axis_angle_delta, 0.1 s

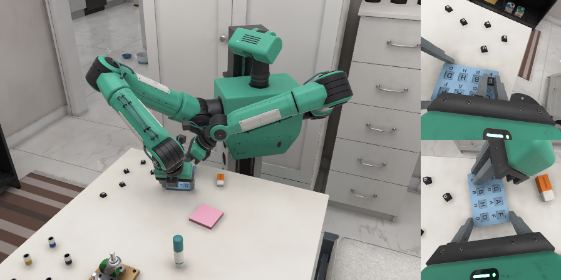R 376 -377 19, -45 16 -88, 32 95 1, 84. L 271 -355 25, -21 -63 -75, -95 32 0, 16. Camera 1344 -483 767, -84 18 -51, 21 98 0

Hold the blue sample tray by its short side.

right position: 0.0 0.0 0.0; gripper: 7.6
left position: 0.0 0.0 -0.2; rotation: 0.11 0.12 0.99 0.5; gripper: 3.1
